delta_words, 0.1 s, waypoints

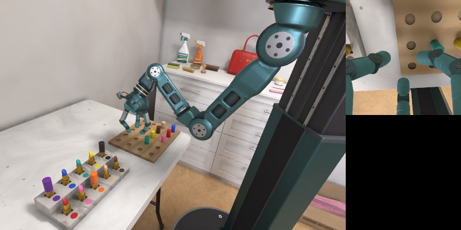R -102 422 662, 0 100 0, 86 0 51, 42, tips 0 -29 152, 25 15 153, -26 15 152. Base. Camera 551, 6 46 89, 99 -12 0

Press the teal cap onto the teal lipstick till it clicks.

R right 30 down 20 away 40 cw 2t500500500i500500499m499500500 B500500500
